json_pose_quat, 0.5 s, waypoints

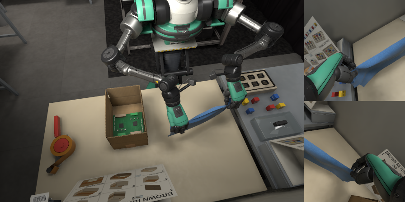R 617 -137 1004, 0 0 -100, 97 26 0, 0, tips 17 45 122, 22 59 125, 5 58 125, -12 53 121, -27 56 109. L 548 123 1000, -1 1 -100, -96 -26 1, 0, tips 16 -45 122, 19 -59 126, 4 -56 125, -13 -51 122, -27 -54 109. Base. Camera 886 -307 1711, -50 9 -86, 17 99 0
{"right": {"position": [0.617, -0.137, 1.004], "rotation": [0.001, 0.609, 0.793, 0.000], "gripper": 0.000, "thumb": [0.017, 0.045, 0.122], "index": [0.022, 0.059, 0.125], "middle": [0.005, 0.058, 0.125], "ring": [-0.012, 0.053, 0.121], "little": [-0.027, 0.056, 0.109]}, "left": {"position": [0.548, 0.123, 1.000], "rotation": [0.001, -0.795, 0.607, 0.006], "gripper": 0.000, "thumb": [0.016, -0.045, 0.122], "index": [0.019, -0.059, 0.126], "middle": [0.004, -0.056, 0.125], "ring": [-0.013, -0.051, 0.122], "little": [-0.027, -0.054, 0.109]}, "base": [0.000, 0.000, 0.000]}

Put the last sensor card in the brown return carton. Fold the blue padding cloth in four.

{"right": {"position": [0.661, -0.128, 0.981], "rotation": [0.002, 0.645, 0.764, -0.003], "thumb": [0.020, 0.075, 0.104], "index": [0.020, 0.038, 0.116], "middle": [0.005, 0.048, 0.120]}, "left": {"position": [0.616, 0.139, 0.982], "rotation": [0.005, -0.768, 0.640, 0.004], "thumb": [0.020, -0.077, 0.103], "index": [0.020, -0.035, 0.115], "middle": [0.005, -0.046, 0.120], "little": [-0.027, -0.053, 0.109]}}
